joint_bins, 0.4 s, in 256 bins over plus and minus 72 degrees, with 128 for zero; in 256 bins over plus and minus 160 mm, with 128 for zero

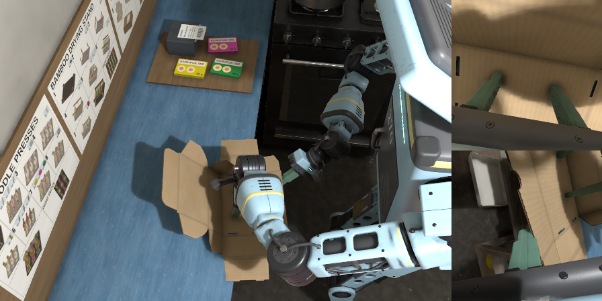R joints 28 39 -81 117 -20 -57 -5, 322 -76 804, 69 33 -64, 67 4 74, 0. L joints 68 12 -91 79 52 -76 81, 457 28 816, 19 3 -98, 14 -99 0, 72. Torso joints 520. Base. Camera 372 657 2048, 10 -55 -83, -99 -16 -1

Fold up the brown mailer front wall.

154 131 133 133 194 124 108 0 128 128 128 128 128 128 128 168 128 128 128 128
